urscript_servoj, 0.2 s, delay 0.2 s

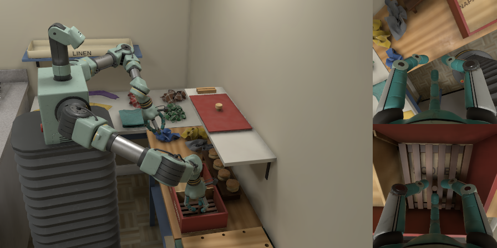R joints 72 42 -108 93 -138 66 -8, 520 -252 58, 21 -1 -98, -57 -82 -11, 30, tips 0 -23 146, 20 11 147, -20 12 146. L joints 95 41 -114 131 -150 85 -22, 449 160 231, 37 -4 -93, -11 -99 0, 32, tips 0 24 146, 21 -12 146, -20 -12 146. Torso joints 487. Base. Camera 18 -1380 1156, 31 82 -49, 94 -33 4
servoj([1.2530, 0.7253, -1.8832, 1.6215, -2.4055, 1.1499, -0.1420]) # right
rq_move(202) # right
set_thumb([0.000, -0.023, 0.146]) # right
set_index([0.020, 0.011, 0.147]) # right
set_middle([-0.020, 0.012, 0.146]) # right
servoj([1.6496, 0.7097, -1.9884, 2.2942, -2.6130, 1.4867, -0.3782]) # left
rq_move(198) # left
set_thumb([0.000, 0.024, 0.146]) # left
set_index([0.021, -0.012, 0.146]) # left
set_middle([-0.020, -0.012, 0.146]) # left
set_torso([0.487])
set_base([0.000, 0.000, 0.0000])

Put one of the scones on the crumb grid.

servoj([1.3632, 0.7814, -1.8823, 1.7591, -2.3847, 1.2579, -0.1548]) # right
rq_move(201) # right
set_thumb([0.000, -0.023, 0.147]) # right
set_index([0.020, 0.012, 0.146]) # right
set_middle([-0.019, 0.012, 0.146]) # right
set_middle([-0.021, -0.012, 0.146]) # left
